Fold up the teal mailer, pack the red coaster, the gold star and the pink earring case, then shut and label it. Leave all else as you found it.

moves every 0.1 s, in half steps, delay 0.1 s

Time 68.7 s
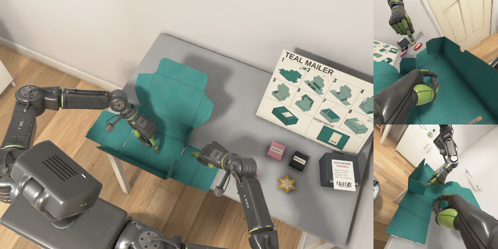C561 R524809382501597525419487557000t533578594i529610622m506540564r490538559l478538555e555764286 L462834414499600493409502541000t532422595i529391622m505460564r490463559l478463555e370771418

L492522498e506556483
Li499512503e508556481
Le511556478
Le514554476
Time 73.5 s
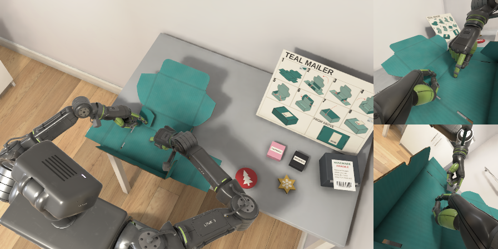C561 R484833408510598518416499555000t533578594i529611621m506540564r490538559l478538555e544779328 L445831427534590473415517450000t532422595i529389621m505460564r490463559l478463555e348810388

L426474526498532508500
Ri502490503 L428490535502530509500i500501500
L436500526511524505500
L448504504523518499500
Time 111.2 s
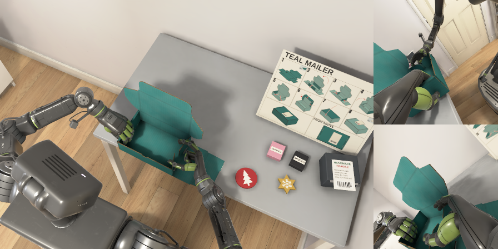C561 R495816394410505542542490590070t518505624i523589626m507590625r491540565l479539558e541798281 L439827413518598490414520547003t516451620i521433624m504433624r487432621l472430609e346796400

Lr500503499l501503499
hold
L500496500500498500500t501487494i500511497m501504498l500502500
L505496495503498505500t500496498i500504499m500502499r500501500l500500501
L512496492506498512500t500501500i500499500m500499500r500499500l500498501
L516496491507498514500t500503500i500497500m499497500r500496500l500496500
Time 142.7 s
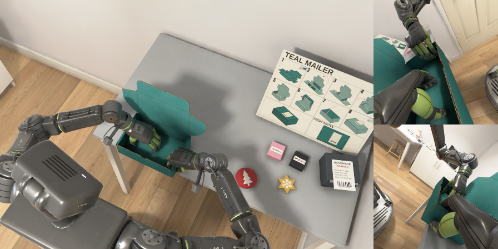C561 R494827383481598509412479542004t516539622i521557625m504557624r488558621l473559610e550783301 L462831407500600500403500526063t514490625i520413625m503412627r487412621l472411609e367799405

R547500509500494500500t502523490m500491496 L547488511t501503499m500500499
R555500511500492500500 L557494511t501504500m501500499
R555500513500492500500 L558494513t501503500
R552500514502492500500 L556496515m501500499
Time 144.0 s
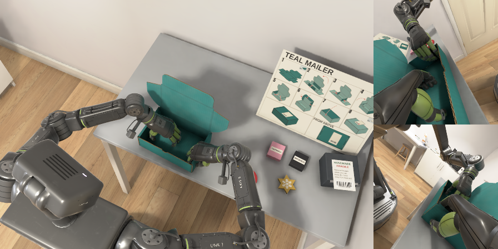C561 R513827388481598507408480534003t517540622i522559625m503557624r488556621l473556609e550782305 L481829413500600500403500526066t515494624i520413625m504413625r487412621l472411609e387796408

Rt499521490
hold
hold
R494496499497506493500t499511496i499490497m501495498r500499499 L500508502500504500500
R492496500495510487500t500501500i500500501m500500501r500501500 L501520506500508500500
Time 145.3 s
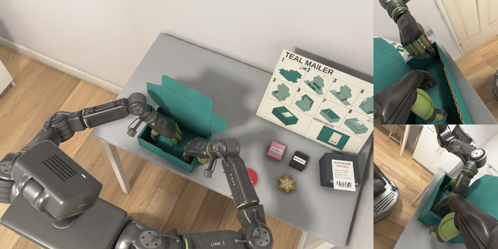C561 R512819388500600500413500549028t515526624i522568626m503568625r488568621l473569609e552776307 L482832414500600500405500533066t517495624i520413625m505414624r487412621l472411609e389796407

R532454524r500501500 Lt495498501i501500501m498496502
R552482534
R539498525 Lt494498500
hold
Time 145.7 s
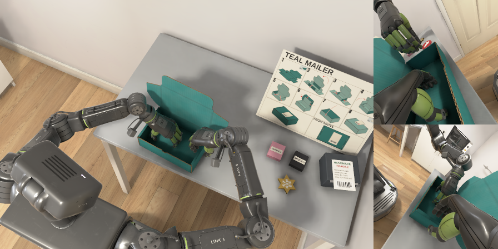C561 R519809393500600500413500549028t515525624i521568625m504568625r488569621l473570609e552773312 L482832414501600500405500533066t517494625i521412626m504414625r487412621l472411609e389796407

R500498502 Lm499495501
hold
Lm499495501
Lm499495501
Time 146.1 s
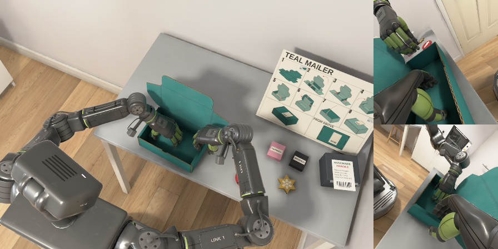C561 R520809394500600500413500548028t515525624i521568625m504568625r488569621l473570609e552773313 L482832414501600500405501533066t515494624i521412626m504414625r487412621l472411609e389796407

R495506495 Li499500499
R489518485 Lm499494501
R488524483500502500500 Lt496498500
R492522490
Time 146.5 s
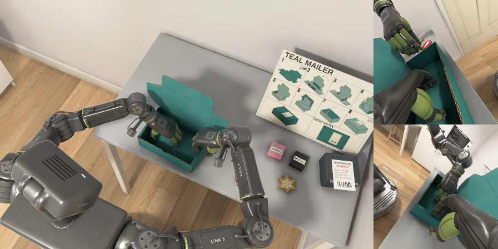C561 R519812392500600500413500549028t515525624i521568625m504568625r488569621l473570609e552773311 L482832414501600500405501533066t515494624i521413625m504413625r487412621l472411609e389796407

R497520497
R498526498
R501526496
R503524497m500503503 Lt497500499
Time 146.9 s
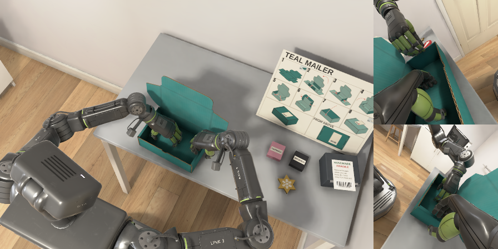C561 R518814392499600501413499549027t515525624i521568625m504566622r488569621l473570609e552774310 L482832414501600500405501532065t514492625i520412625m504412625r487412621l472411609e389796407

hold
Rm500504504
R505508495m500505505 Lt497501500m500495502
R507488497m500506505
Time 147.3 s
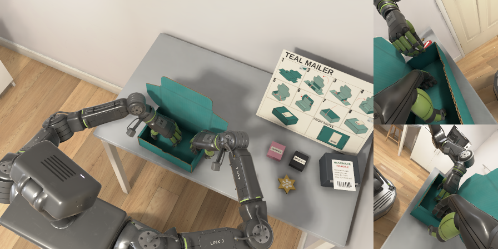C561 R518814392499600502413498549027t515525624i521568625m504565622r488569621l473570609e552775310 L482832414501600500405501533065t514493624i520412625m504412625r487412621l472411609e389797407

R512482511m500506505
R517486533m500503502 Lt498500501
R517500535m500498499
R510514521m500497498
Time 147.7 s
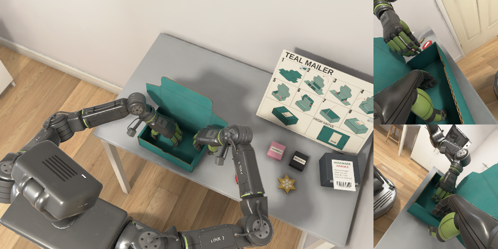C561 R521812396500600500413500549030t515525624i521568625m504572628r488569621l473571609e551774313 L482832414501600500405501533066t514494624i520412625m504414626r487412621l472411609e389797407

R503522507m500497498
R500524500 L496516501m499494501
R502524498
Lt499501499
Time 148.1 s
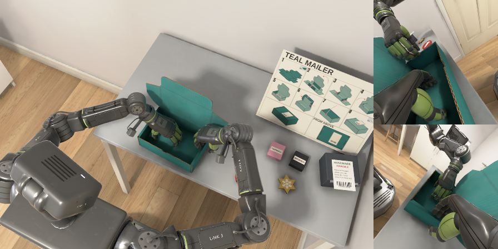C561 R521815398499600501413499549028t515525624i521568625m504567624r488569621l473571609e550775315 L482832414501600500405501533065t514493625i520412625m504412626r487412621l472411609e389796407

Lm499495500
Rm499502503
Rm499503503 Lt500502500
hold
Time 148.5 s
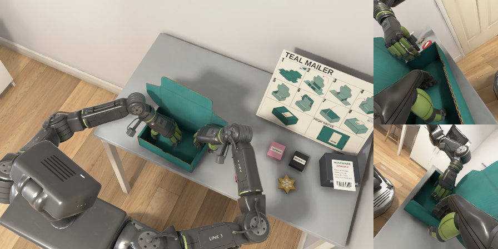C561 R521815398499600501413498549027t515525624i521569625m504567623r488569621l473571609e550775315 L482832414501600500405501533066t514493624i520412625m504412625r487412621l472411609e389796407

R505502497m500503503 L498502502
R503470497m500499501 L498480502t500502500m499496501
R509448486500504498500i500497500 L505470495
R522438468500510498500m500498499 L518478486t501500500m501503500
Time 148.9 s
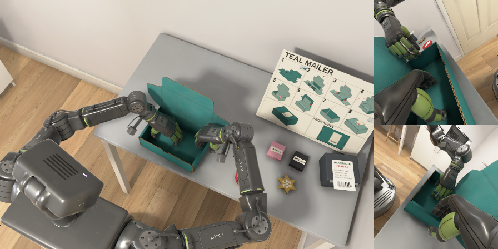C561 R522812398500600500413500549029t515525624i521569625m504570627r488569621l473571609e551774315 L482830415500600500405500533070t514494624i520412625m503408626r487412621l472411609e389796408

R540448458502516500500i500499500 L527490482t501499500m501505499e528488502
R560466462505524503500i500501500 L531496482500502500500
R560484471509528506500i500501500 L524498487
R540492478516528510500
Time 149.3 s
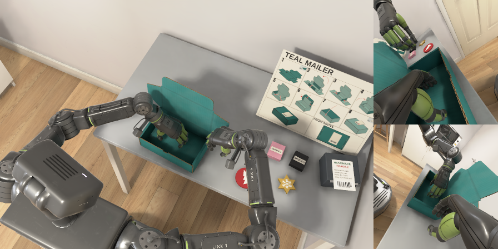C561 R533803390499600503422497562028t515525624i521568626m504568626r488569621l473571609e554769305 L488828411500600500406500534067t515494624i520412625m504412625r487412621l472411609e394793408

R522496483520526513500
R512500482522524513500
R510502484524524512500m500500499
R507502485524524512500
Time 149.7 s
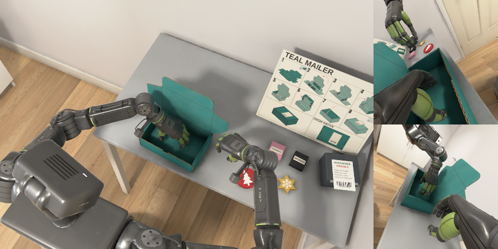C561 R538803387492598519436480574028t515525624i521568626m504568626r488569621l473571609e555768289 L489828411500600500406500533067t515494624i520412625m504412625r487412621l472411609e395793408

R506502485524524514500
R506504485524524514500
R505504487524524514500
R503504486526522514500
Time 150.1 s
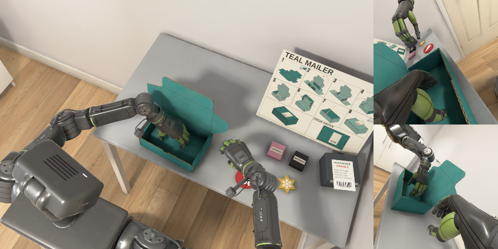C561 R540804384487591538453460579028t515525624i521568626m504568625r488569621l473571609e553764275 L489828411500600500406500533067t515494624i520412625m504412625r487412621l472411609e395793408

R501502488524522512500
R502502490518520510500
R502502490516516510500
R500502492517514508500
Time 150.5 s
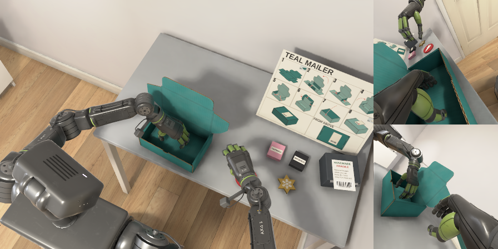C561 R541805382487583555470444577028t515525624i521568626m504568625r488569621l473571609e551759267 L489828411500600500406500533067t515494624i520412625m504412625r487412621l472411609e395793408

R502502492513514505500
R500502492511512507500
R499502494513512507500
R497500493515512507500
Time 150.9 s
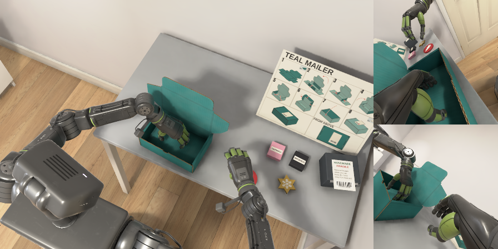C561 R542805381488576564481435574028t515525624i521568626m504568625r488569621l473571609e551756264 L489828411500600500406500533067t515494624i520412625m504412625r487412621l472411609e395793408

R500502492517516508500
R502502490517518508500
R504500493511512505500
R500498498
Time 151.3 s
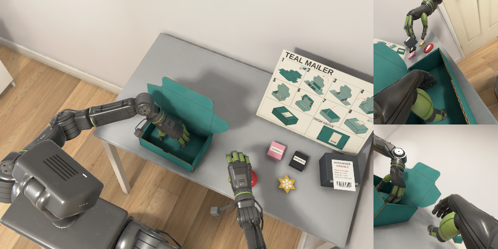C561 R542806380492568573493426567028t515525624i521568626m504568625r488569621l473571609e550755264 L489828411500600500406500533067t515494624i520412625m504412625r487412621l472411609e395793408

hold
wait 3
R496496499
R494496499
hold
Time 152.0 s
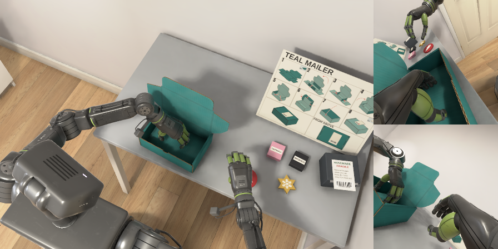C561 R543806380492567574493426567028t515525624i521568626m504568625r488569621l473571609e550755264 L489828411500600500406500533067t515494624i520412625m504412625r487412621l472411609e395793408

hold
hold
hold
R497498503500502498500
R495498513
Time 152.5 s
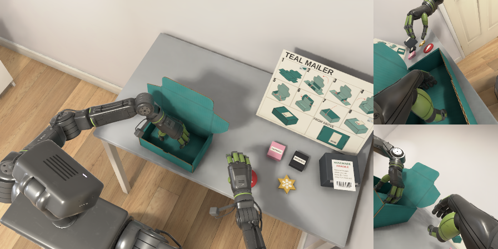C561 R542806380492567574493426567028t515525624i521568626m504568625r488569621l473571609e550755264 L489828411500600500406500533067t515494624i520412625m504412625r487412621l472411609e395793408

R491500522498504498500
R490502526e499544506
R487502528498504498500e495556505
R490504526496504499500e489566502
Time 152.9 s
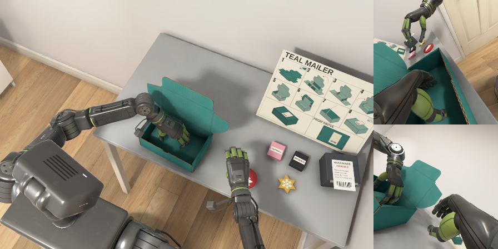C561 R541807385495568573494427568028t515525624i521568626m504568625r488569621l473571609e550761265 L489828411500600500406500533067t515494624i520412625m504412625r487412621l472411609e395794408

R489500522e484572500
R491500514498502502500e479572495
R494498507498502502500e469576491
R497494495498500502500e464574488
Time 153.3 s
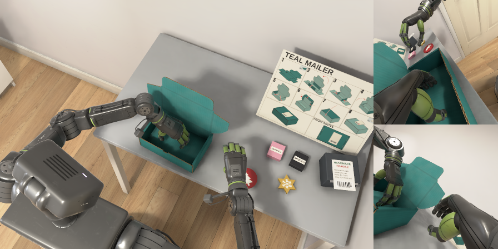C561 R540808390496570572496428569028t515525624i521568626m504568625r488569621l473571609e547777265 L489828411500600500406500533067t515494624i520412625m504412625r487412621l472411609e395793408

R499494485500496502500e459568482
R501492478502496500500e455562481
R504492472504496499500e455554480
R507492469504498499500e459544480
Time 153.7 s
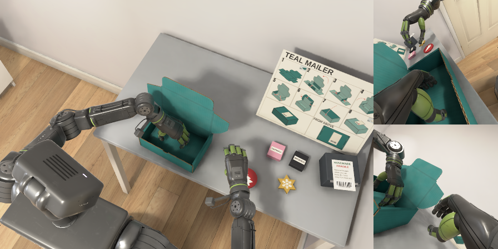C561 R540807386494569572495428569028t515525624i521568626m504568625r488569621l473571609e538791261 L489828411500600500406500533067t515494624i520412625m504412625r487412621l472411609e395793408

R509492471504498499500e463536483
R505494477504498499500e472526489
R504496484
hold
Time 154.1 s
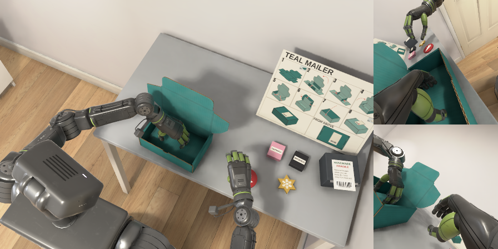C561 R542806380493567574494426567028t515525624i521568626m504568625r488569621l473571609e530799257 L489828411500600500406500533067t515494624i520412625m504412625r487412621l472411609e395793408

hold
R496498499
hold
R494496499 L494498499 B501499500
R490496498 L490498498 B502498499
R488498499500498500500 L486498497 B503496499
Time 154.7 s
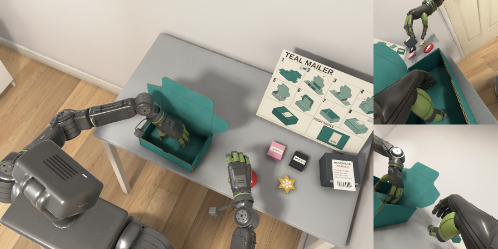C561 R542805380493567574494426567028t515525624i521568626m504568625r488569621l473571609e530799256 L489828411500600500406500533067t515494624i520412625m504412625r487412621l472411609e395794408

R485498501 L484498498 B504495498
R482498500 L482498498500498500500 B505495498
R478498499 L478498497 B505494497
R476496499 L474500498 B506493497
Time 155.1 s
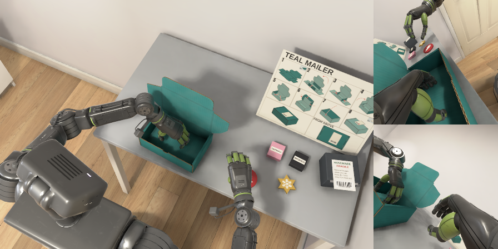C561 R542806380493567574494426567028t515525624i521568626m504568625r488569621l473571609e532799256 L489828411500600500406500533067t515494624i520412625m504412625r487412621l472411609e395794409

R474496496500498500500 L472498496500498500500 B507492497
R474498498 L472498496 B507492497
R471498500500498500500 L470498497 B508491497
R469498499 L468498495 B508491497
